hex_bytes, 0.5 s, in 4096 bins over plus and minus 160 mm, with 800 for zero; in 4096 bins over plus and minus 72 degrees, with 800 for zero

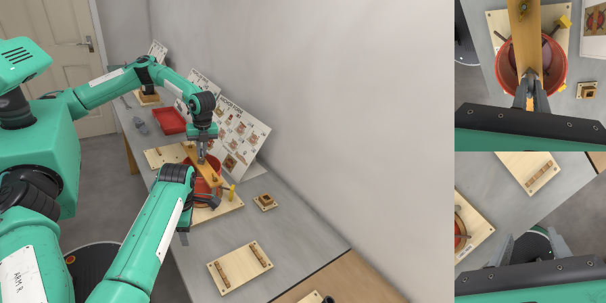R -67 596 423, 10 99 1, -1 1 -100, 59. L -55 540 739, 0 100 1, 97 0 25, 11. Base. Camera 768, 5 58 81, 100 -8 0

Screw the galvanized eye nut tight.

80080080080080080076C8058078068017FB6D88C6800800800
